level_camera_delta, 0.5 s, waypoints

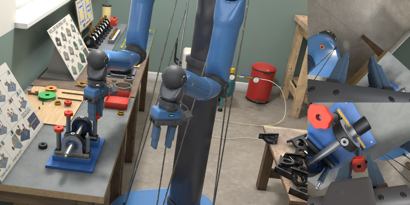R -158 701 1391, 0 100 0, 48 0 88, 35. L 85 653 1133, -8 99 -11, -90 -12 -42, 40. Base. Camera 832, 4 41 91, 100 -9 0

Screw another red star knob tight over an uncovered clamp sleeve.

R500500500500622500510 L500500501 B500500500
